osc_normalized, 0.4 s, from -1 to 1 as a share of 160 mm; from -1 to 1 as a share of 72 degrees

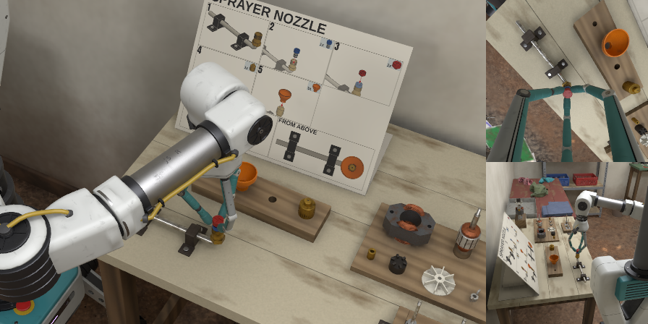R 540 18 90, 3 2 -100, 93 37 4, 15, tips 0 -12 199, 13 7 199, -13 7 199. Camera 890 -743 1123, -26 64 -73, 91 42 5

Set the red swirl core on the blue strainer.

[-0.001, 0.000, -0.008, 0.000, 0.004, -0.001, 1.00, 0.000, 0.000, 0.000, 0.000, 0.000, 0.000, 0.000, 0.000, 0.000]
